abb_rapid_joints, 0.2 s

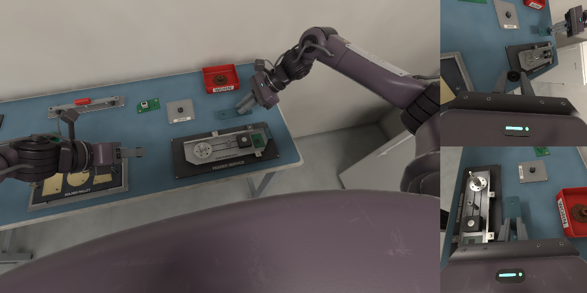R joints 55 52 -63 79 -68 21 -158, 523 -186 60, 1 69 -73, 100 -2 0, 13. L joints 85 82 -107 130 -33 3 116, 401 144 120, 27 -63 -73, -35 -77 54, 27. Torso joints 773. Base. Head -14 62. Camera 118 -15 614, 45 -11 -89, -24 -97 0
T_ROB_R: MoveAbsJ [55.0,52.4,-63.2,79.3,-67.7,20.7,-158.0], vmax, fine, tool0;
T_ROB_R: g_MoveTo 12.6;
T_ROB_L: MoveAbsJ [85.2,81.9,-107.2,130.3,-33.1,3.0,116.5], vmax, fine, tool0;
T_ROB_L: g_MoveTo 26.5;
Set_torso [773.0];
Set_base [0.0,0.0,0.0];
Set_head [-13.6,62.4];

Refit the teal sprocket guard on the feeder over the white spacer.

T_ROB_R: MoveAbsJ [52.2,56.2,-60.0,91.6,-66.1,17.9,-149.8], vmax, fine, tool0;
T_ROB_R: g_MoveTo 0.4;
T_ROB_L: g_MoveTo 0.0;
Set_base [-0.1,0.0,0.0];
